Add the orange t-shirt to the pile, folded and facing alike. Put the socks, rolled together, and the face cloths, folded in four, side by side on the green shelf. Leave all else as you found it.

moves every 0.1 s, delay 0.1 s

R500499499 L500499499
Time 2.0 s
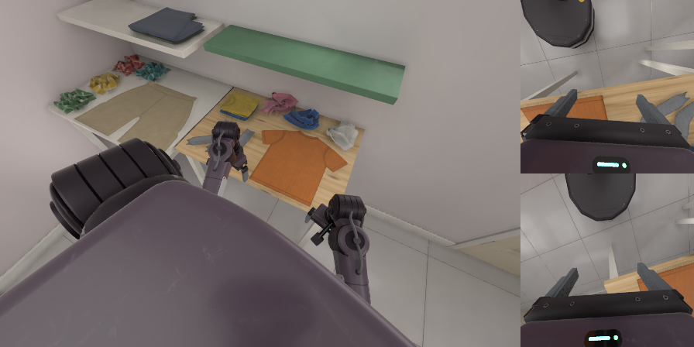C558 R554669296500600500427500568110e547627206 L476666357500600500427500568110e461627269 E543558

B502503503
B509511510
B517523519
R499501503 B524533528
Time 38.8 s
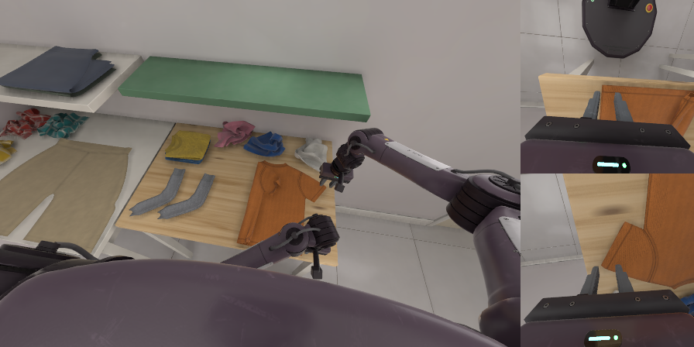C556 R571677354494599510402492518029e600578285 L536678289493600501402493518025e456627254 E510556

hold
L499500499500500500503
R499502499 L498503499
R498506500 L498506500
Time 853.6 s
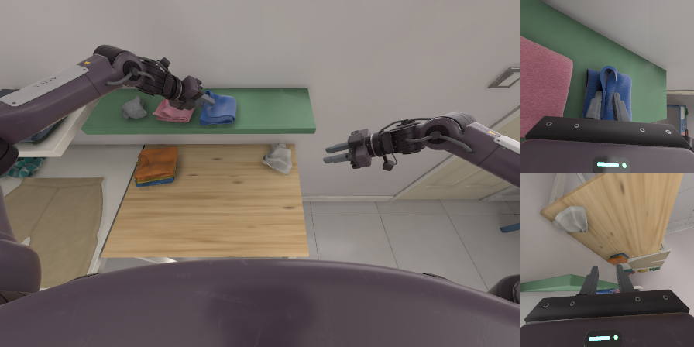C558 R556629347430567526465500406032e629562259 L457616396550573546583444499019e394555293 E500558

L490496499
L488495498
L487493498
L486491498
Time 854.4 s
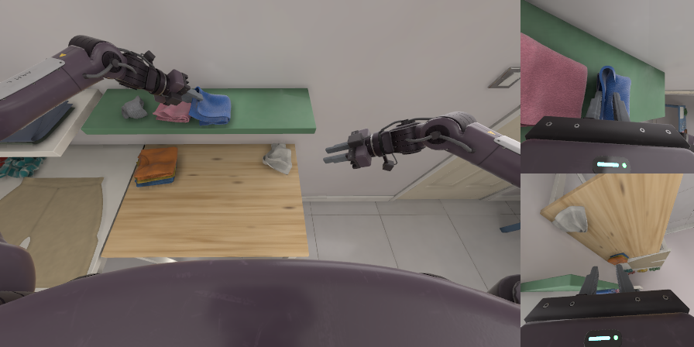C558 R556629347430567526466500406032e629562259 L448611395550573546583444499019e390553290 E500558

L493484487
L495486485
L497491489
hold
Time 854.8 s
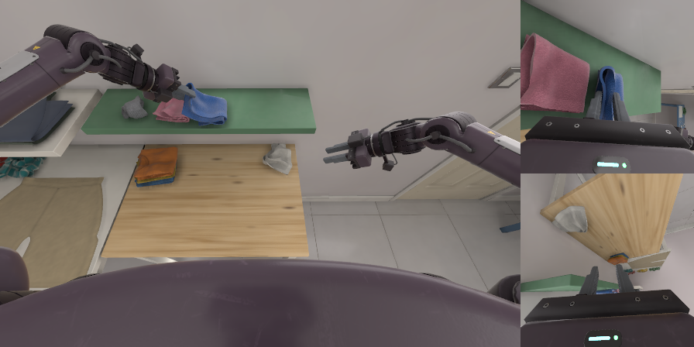C558 R556629347430567526466500406032e629562259 L444604390550573546583444499019e386551285 E500558

hold
hold
hold
hold
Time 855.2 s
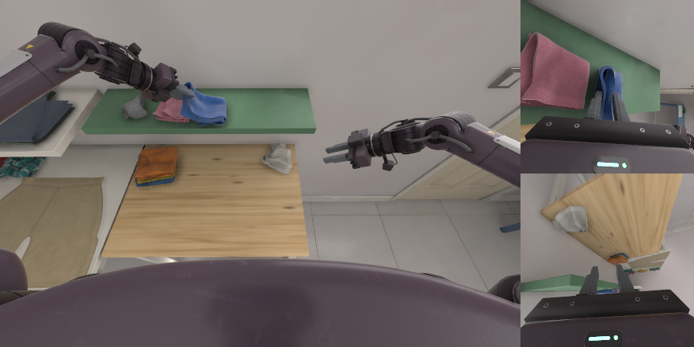C558 R556629347431567526465500406032e629562259 L444604389550573546583444499019e386551284 E500558

L501499498
hold
hold
hold
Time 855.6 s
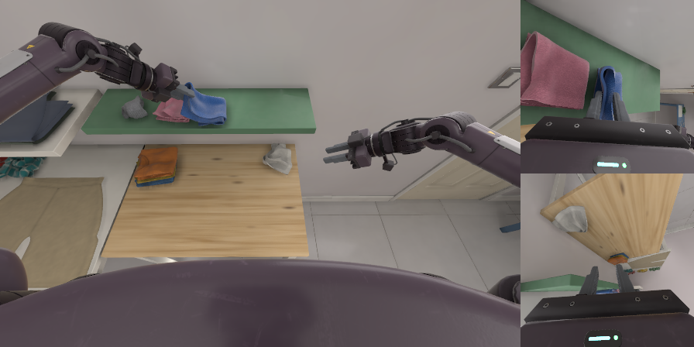C558 R556629347431567526465500406032e629562259 L445604389550573546583444499019e386551285 E500558

L500500499500500500490
L499500498500500500490
L499499498501500500490
hold
L500499498500500500495
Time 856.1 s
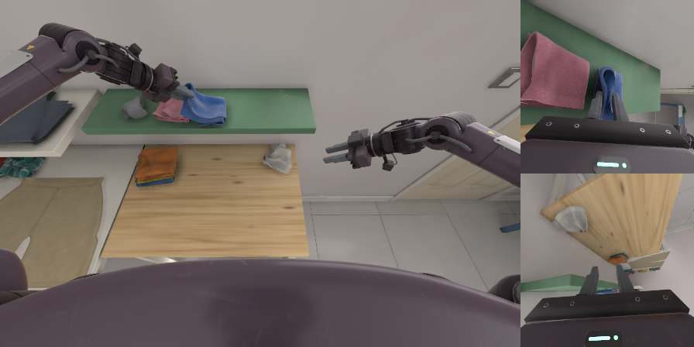C558 R556629347431567526466500406032e629562259 L444604389550573547583444499010e386551284 E500558

L500499498500500500495
L500499499
hold
hold
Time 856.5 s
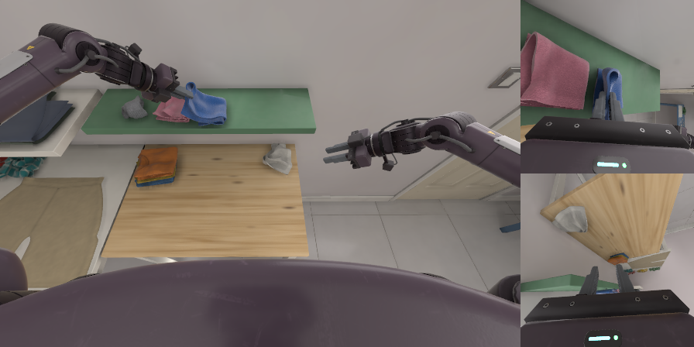C558 R556629347431567526465500406032e629562259 L444604389550573547583444499006e386551284 E500558

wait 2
L502498499
L505497500500499501500
L507496502
L508495502
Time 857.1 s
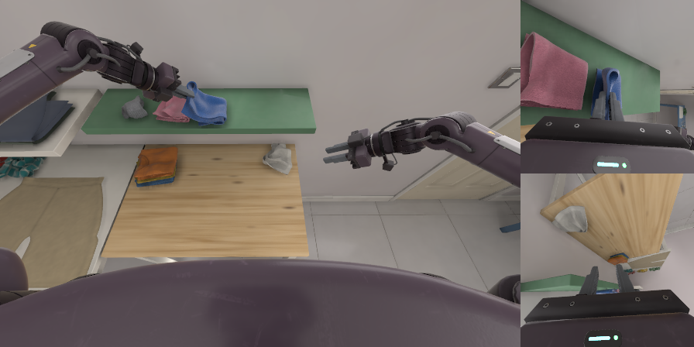C558 R556629347431567526466500406032e629562259 L446603390549573547583444499006e386551285 E500558

L508495502500500501500
L509496502
L510496502501500501500
L510496502501499501500
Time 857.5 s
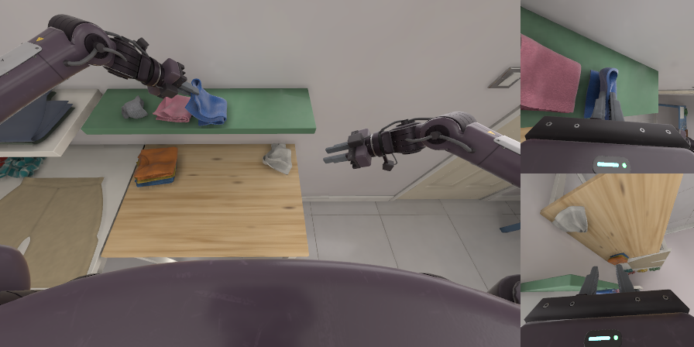C558 R556629347431567526465500406032e629562259 L450602391549574547584445499006e388550287 E500558

L511496501
L512496501500500501500
L513497502500500502500
L513498502
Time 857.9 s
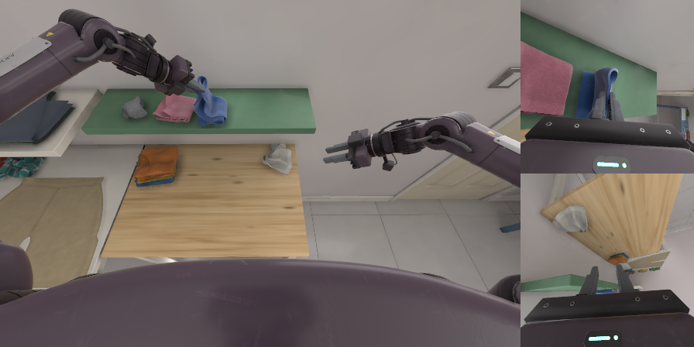C558 R556629347431567526466500406032e629562259 L455600393547574548585447500006e391549290 E500558

L514499502501499502500
L515499502501499502500
L515499502501500502500
L515499502501500502500e513496511
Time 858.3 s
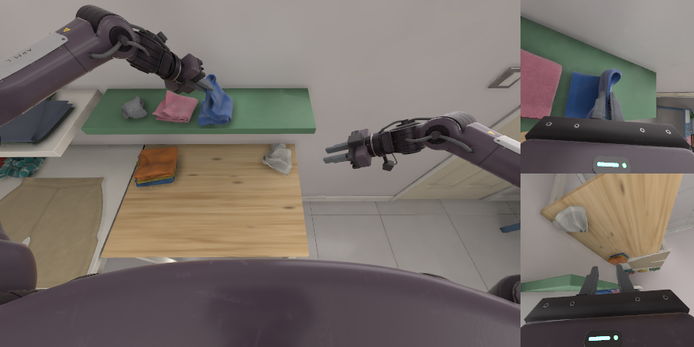C558 R556629347431567526465500406032e629562259 L462600394545575549586449500006e394549293 E500558

L515500501501500502500e512495510
L516500501500500502500
L515500500500499502500
L513501499501499502500
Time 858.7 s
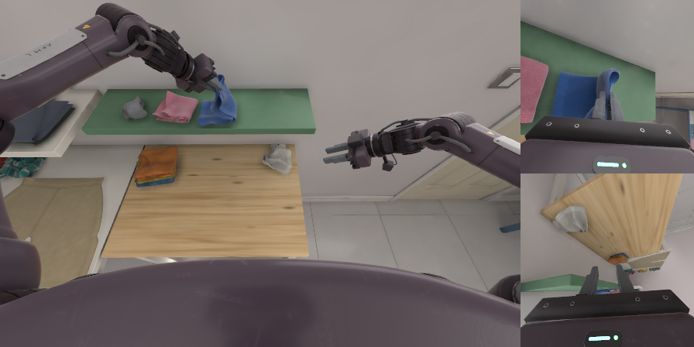C558 R556630347430567526465500406032e629562259 L469601396542576549587451500006e398547297 E500558

L512504499
L510508498500500501500
L504510498500500500500
L497510498500500499500
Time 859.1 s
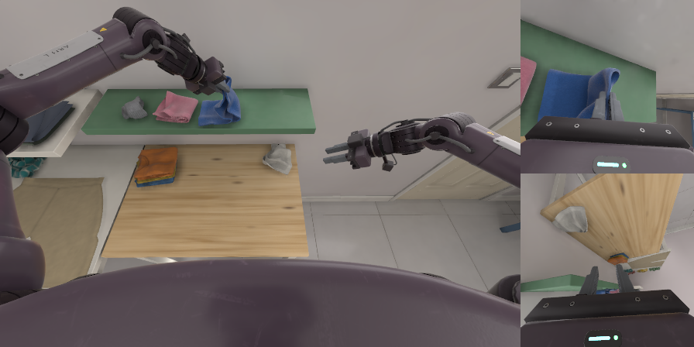C558 R556630347430567526466500406032e629562259 L474603396541577550588453500006e401548300 E500558

L490508499500500498500
L486506499500500497500
L484506498500500497500
L484506498
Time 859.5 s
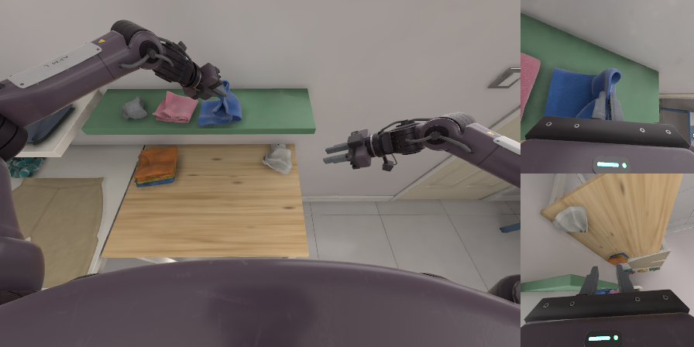C558 R556630347430567526466500406032e629562259 L470607396543575550587450500006e399550298 E500558

L487505498501500499500
L489506498500500499500
L491506499500500499500
L491505499500500499500
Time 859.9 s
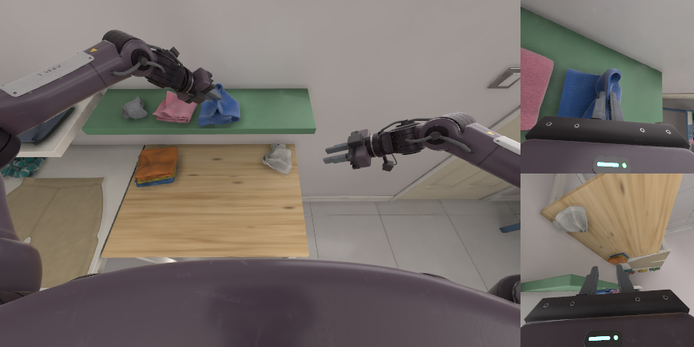C558 R556630347430567526465500406032e629562259 L465610396545574550586448500006e396552296 E500558

L492505498
L492505498500500499500
L493505498
L494504499
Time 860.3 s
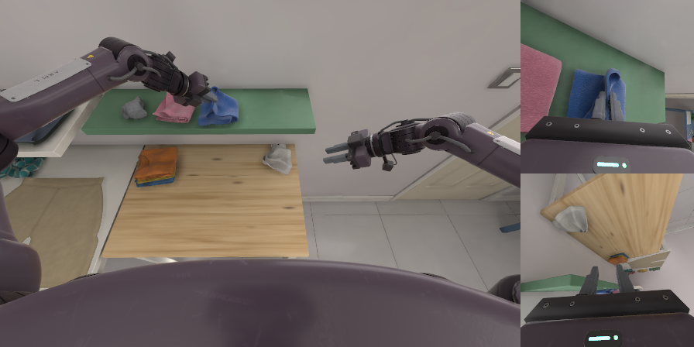C558 R556630347430567526465500406032e629562259 L461613396546574550585447500006e395554294 E500558

hold
hold
hold
L498500498499500499500
L496502498499501498500
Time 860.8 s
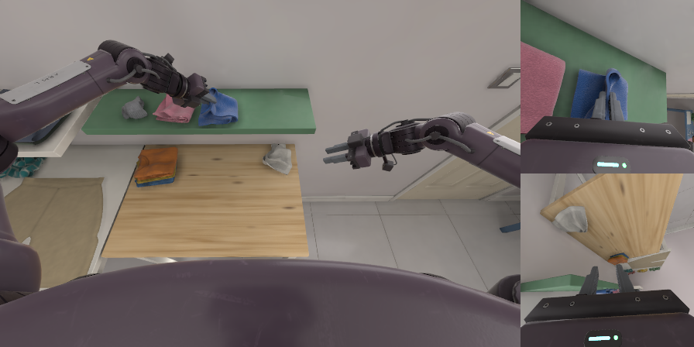C558 R556630347430567526465500406032e629562259 L460614396546574550585447500006e394554294 E500558

L496503499499502497500
L496503499498502497536
hold
L499499498
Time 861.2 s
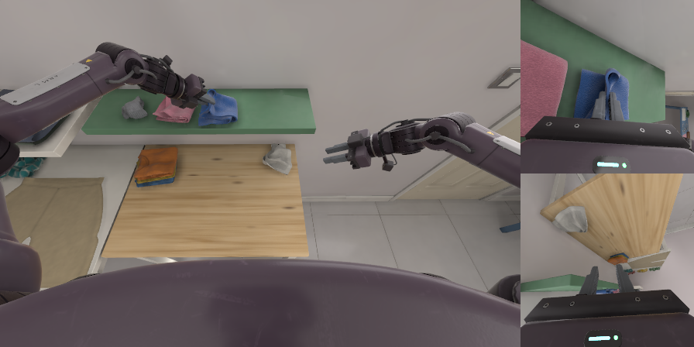C558 R556630347431567526465500406032e629562259 L459615396549573547583444499006e394555294 E500558

hold
hold
hold
hold
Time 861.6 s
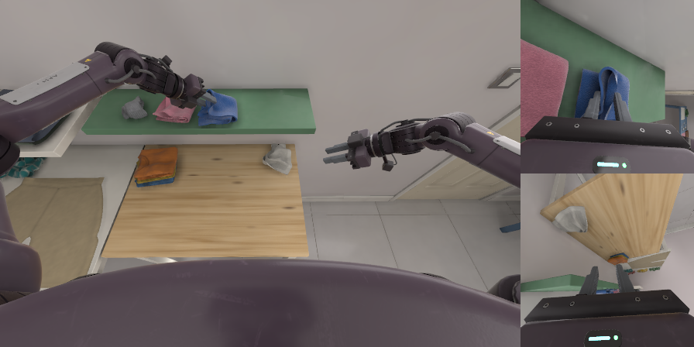C558 R556630347430567526466500406032e629562259 L459615396550573546583444499031e394555294 E500558

hold
hold
L498498498
L496496497
L494494496
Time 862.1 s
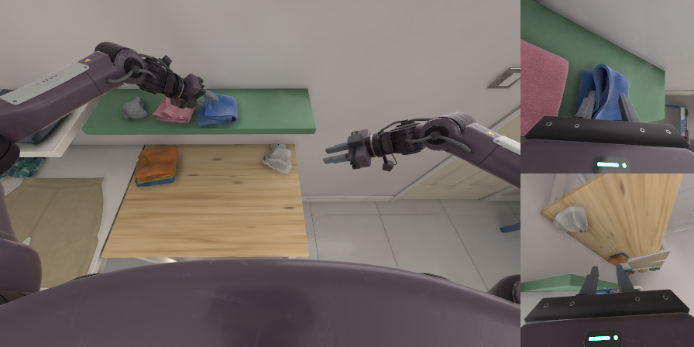C558 R556630347431567526465500406032e629562259 L459615396550573546583444499042e394555294 E500558

L492492495
L490491495
L489489495
L490488494
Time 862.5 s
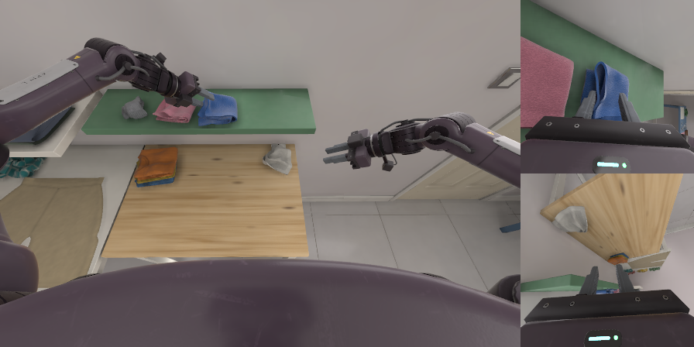C558 R556630347430567526466500406032e629562259 L455612394550573547583444499042e392554292 E500558

L490487493
L490487492
L491487493
L493489493
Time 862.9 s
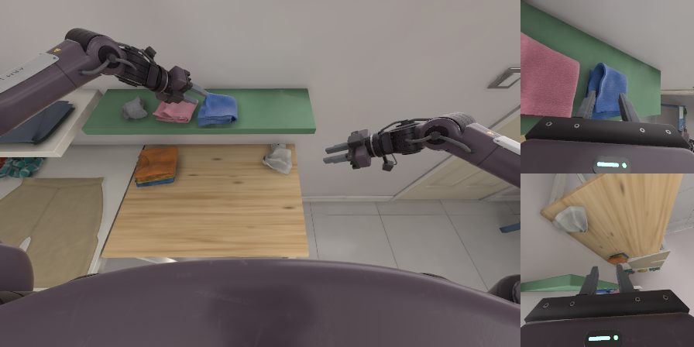C558 R556630347430567526465500406032e629562259 L451607392550573547583444499042e389552289 E500558

L495492494
L497495496
hold
hold
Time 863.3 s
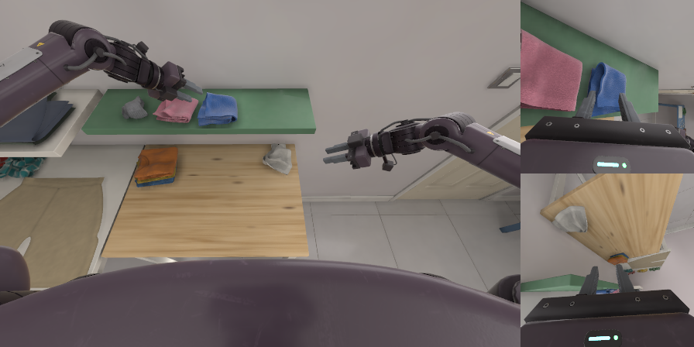C558 R556630347431567526466500406032e629562260 L449603390550573547583444499042e387551287 E500558

hold
L500498494498498498494
L499496489496497496500
L498495486494497495500
L498495485493496494500
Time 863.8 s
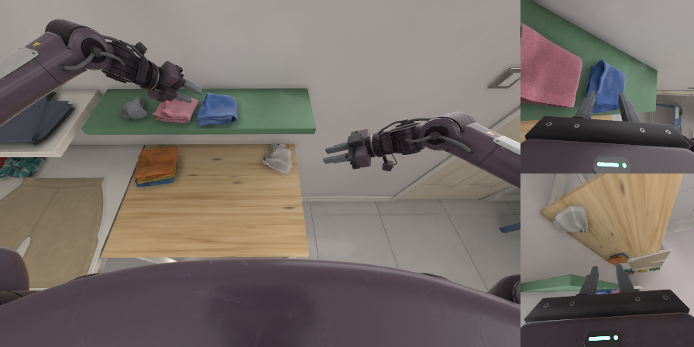C558 R556630347430567526466500406032e629562259 L449602388551573545581442503042e386551285 E500558

L499495484492495493500
L499495483491495493500
L499495482491495493500
L499494482491495492500
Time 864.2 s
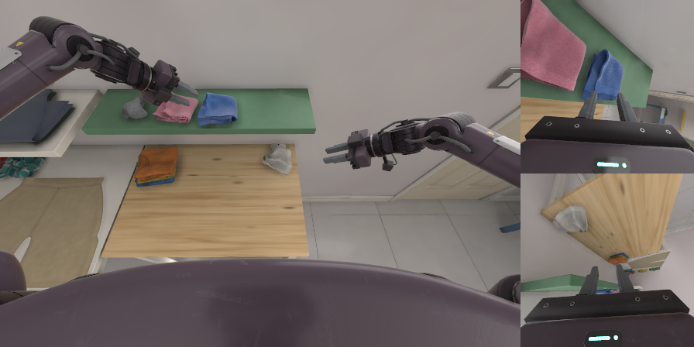C558 R556630347431567526465500406032e629562260 L448600382555573540574435516036e384551282 E500558

L499494481490494491500
L499495480489494491500
L499496481489494491500
L500498482489493491500
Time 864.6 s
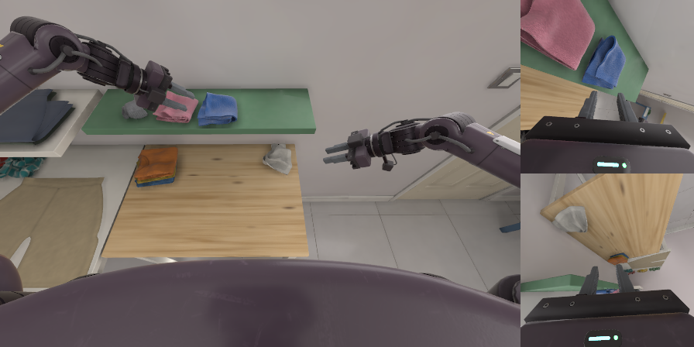C558 R556630347430567526466500406032e629562260 L448598374561571535563430533036e381552278 E500558

L501499482488493490500
L500499482488493490500
L500499482488493489500
L501499482487493489500
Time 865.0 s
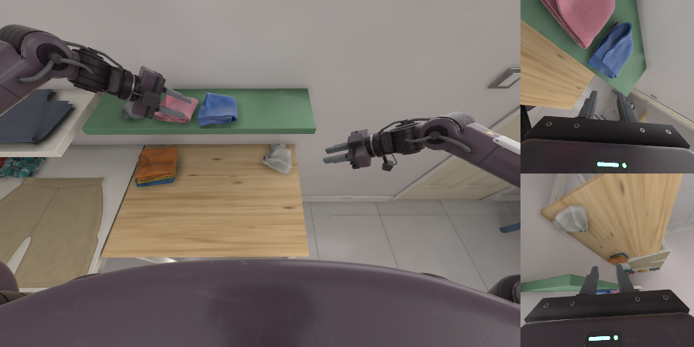C558 R556630347431567526465500406032e629562260 L448598367568568529548429552036e379554273 E500558

L501500483487493489500
L501500483488493489500
L501500483488492490500
L502500483487492490500
